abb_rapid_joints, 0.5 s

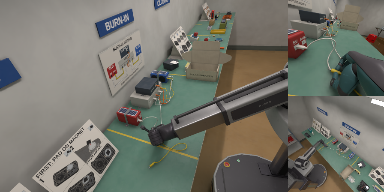R joints -17 70 192 -44 -83 154, 701 43 0, 43 -20 -88, -44 -90 0, 0, tips 18 37 104, 19 57 104, 7 32 71, -8 29 65, -17 31 57. Torso joints 702. Base. Camera 494 674 785, 29 -76 -58, -96 -25 -15
MoveAbsJ [-17.3,69.8,192.4,-44.4,-83.2,153.9], vmax, fine, tool0;
g_MoveTo 0.0;
Set_thumb [18.0,37.2,103.8];
Set_index [19.2,57.3,103.7];
Set_middle [6.7,32.5,71.3];
Set_ring [-8.0,29.0,64.7];
Set_little [-17.0,30.6,57.2];
Set_torso [701.8];
Set_base [0.0,0.0,0.0];

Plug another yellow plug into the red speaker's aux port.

MoveAbsJ [-17.3,69.4,194.2,-44.4,-82.9,154.2], vmax, fine, tool0;
Set_thumb [19.4,42.7,100.6];
Set_index [20.0,52.8,101.2];
Set_middle [6.7,32.5,70.6];
Set_ring [-7.8,29.1,63.3];
Set_little [-16.1,30.6,58.5];
Set_base [-0.1,0.1,0.0];
